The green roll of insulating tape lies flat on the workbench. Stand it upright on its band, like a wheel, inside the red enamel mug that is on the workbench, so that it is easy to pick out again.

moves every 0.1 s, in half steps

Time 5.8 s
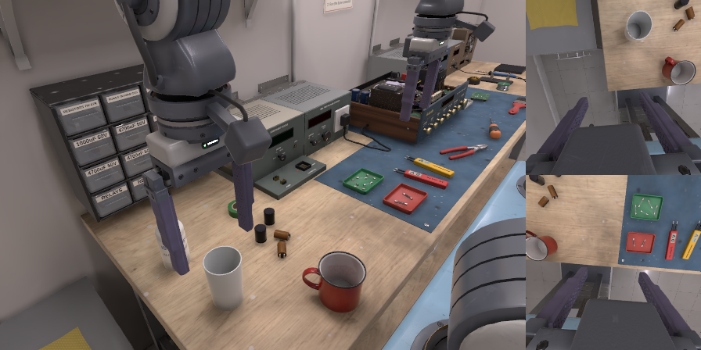C532 R574565407500600500572500569080e607468351 L482565317500600500572500569080e539468285

hold
R492504501500498500500
R480508504501496502500
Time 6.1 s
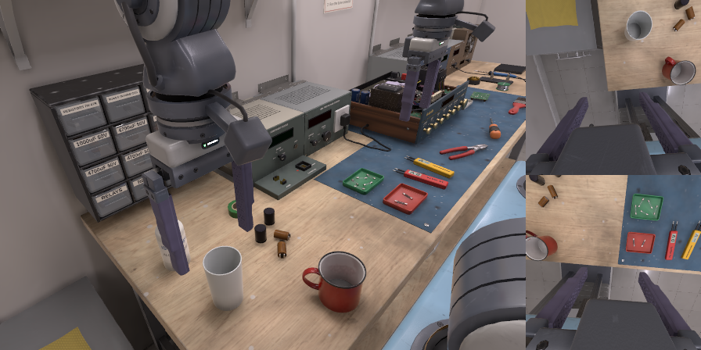C532 R574565407500600500572500569080e607468351 L482565317500600500572500569080e539468285

R452520509501488502500
R423532513501482504500
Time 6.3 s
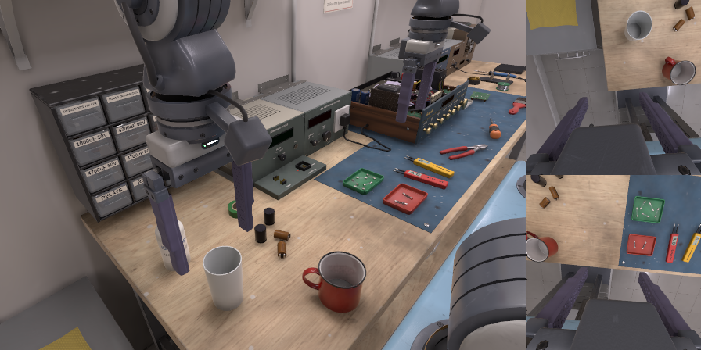C532 R572566408500600500570500571080e606468353 L482565317500600500572500569080e539468285

R398542519502476506500
R380548522502472506500
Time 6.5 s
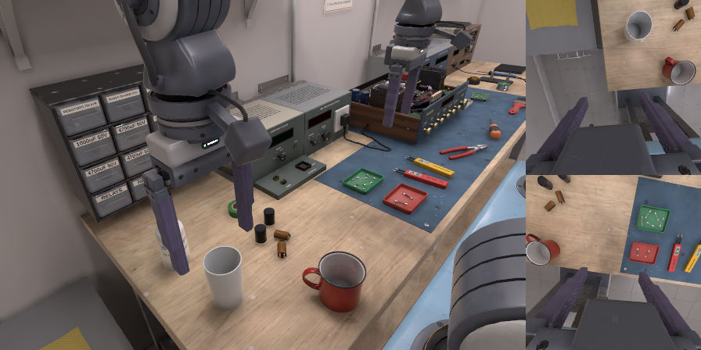C532 R564569409499600500566501575080e602469357 L482565317500600500572500569080e539468285

R373552523503470507500
R369554522503468507500
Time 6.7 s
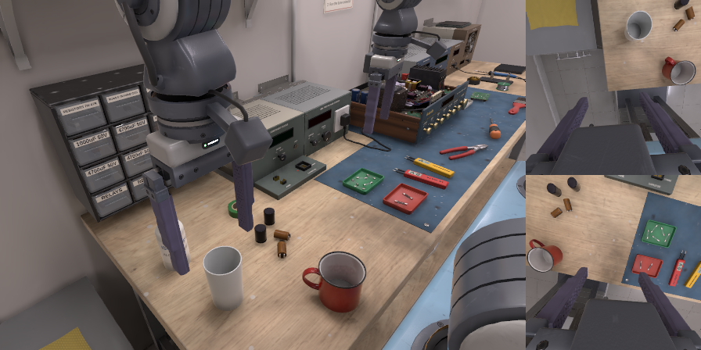C532 R554573411497600501559501580080e596471363 L482565317500600500572500569080e539468285

R369556522503468507500
R367554523503468507500
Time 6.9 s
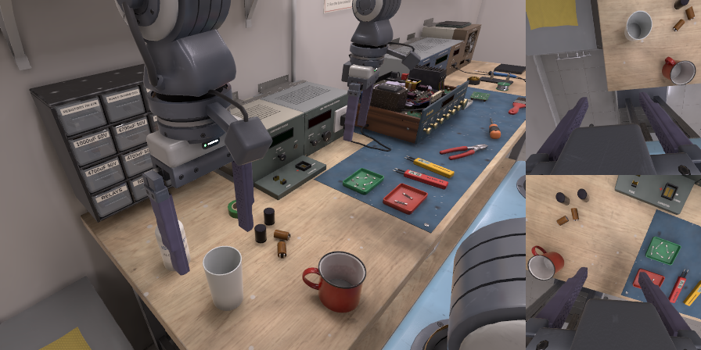C532 R543578413495600501552501585080e589473368 L482565317500600500572500569080e539468285

R368554525503468507500
R368554525503468507500
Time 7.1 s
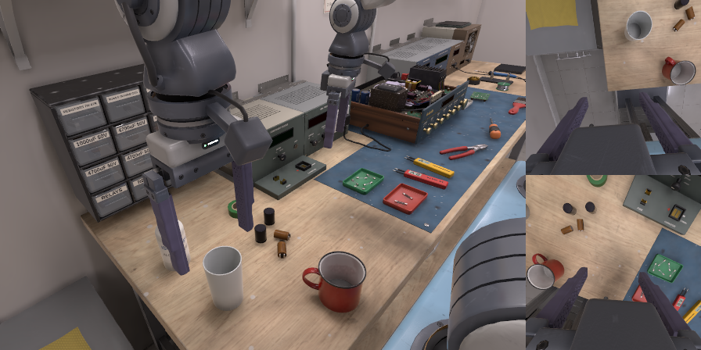C532 R535581415494600501546502589080e581477373 L482565317500600500572500569080e539468285

R370554524503470507500
R369554522504470509500
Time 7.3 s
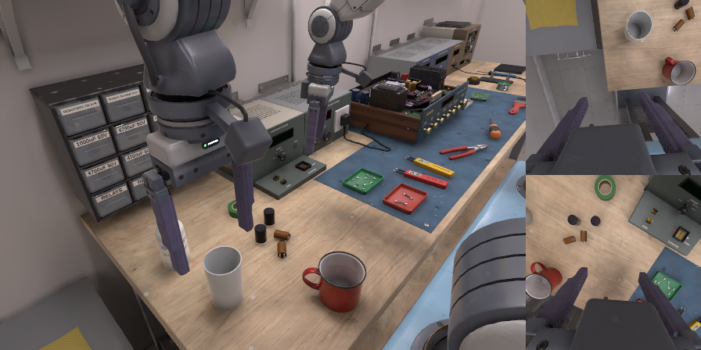C532 R522587417492600501536502593080e574482377 L482565317500600500572500569080e539468285

R369554522504470509500
R369556522504468509500
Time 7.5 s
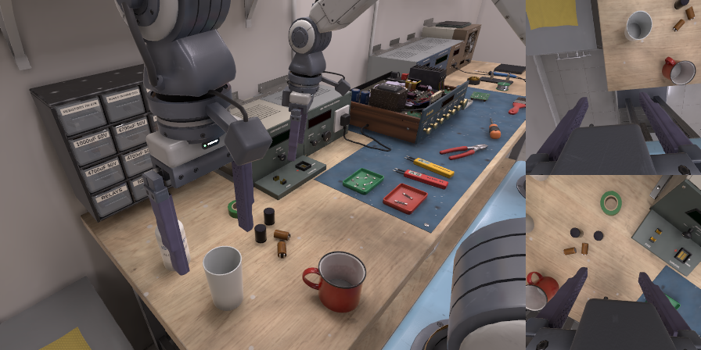C532 R514590419490600501530502595080e567488380 L482565317500600500572500569080e539468285

R370560524503468507500
R373564523503470507500
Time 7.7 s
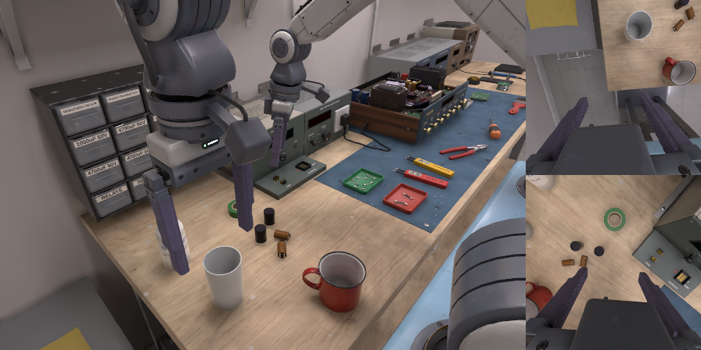C532 R504595421488599501521501598080e560495383 L482565317500600500572500569080e539468285

R380572522503472507500
R385580520503474507500
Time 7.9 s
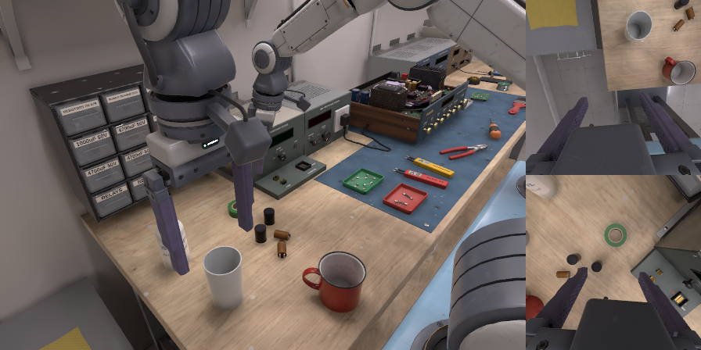C532 R491601423486599501511501599080e553504385 L482565317500600500572500569080e539468285

R405594516502478506500
R431606510501484504500
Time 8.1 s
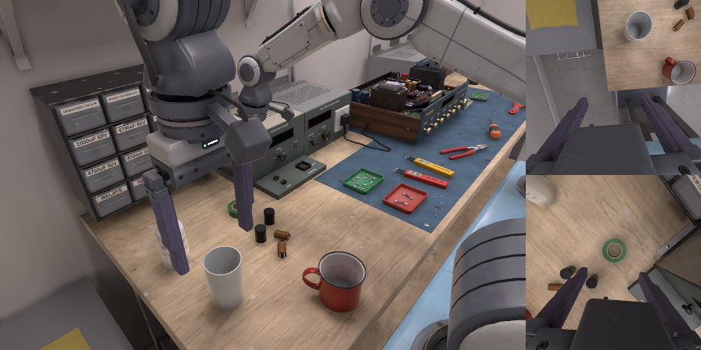C532 R484606424485599500506501600080e548514388 L482565317500600500572500569080e539468285

R459600506
R480580504
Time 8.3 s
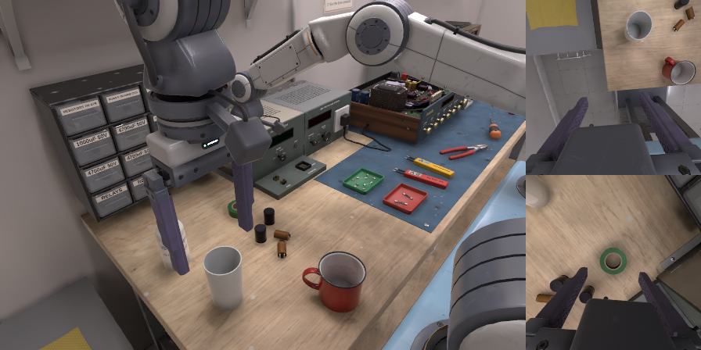C532 R478617425484599500500500600080e544523389 L482565317500600500572500569080e539468285

R491550504
R496526501501500502500
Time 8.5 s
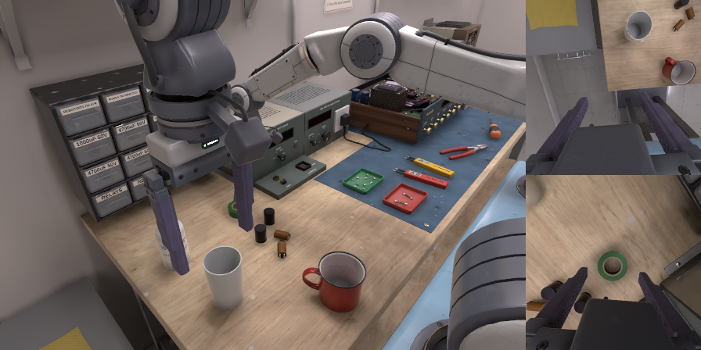C532 R477622425484599500500500600080e543528389 L482565317500600500572500569080e539468285

hold
hold
